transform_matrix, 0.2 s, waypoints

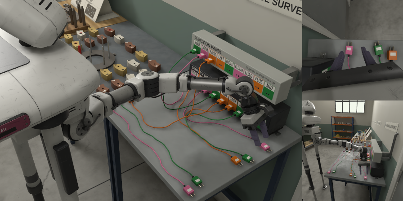R 825 -366 51, 4 -50 -87, -100 -8 0, 53. Base. Camera -122 -757 941, 54 58 -60, 73 -68 0
matrix: 0.073 -0.996 0.044 0.825 -0.865 -0.085 -0.495 -0.366 0.497 -0.002 -0.868 0.051; gripper: 0.053
base: 0.000 0.000 0.000

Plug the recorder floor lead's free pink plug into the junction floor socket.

matrix: 0.062 -0.997 0.045 0.826 -0.862 -0.076 -0.501 -0.367 0.503 -0.008 -0.864 0.048
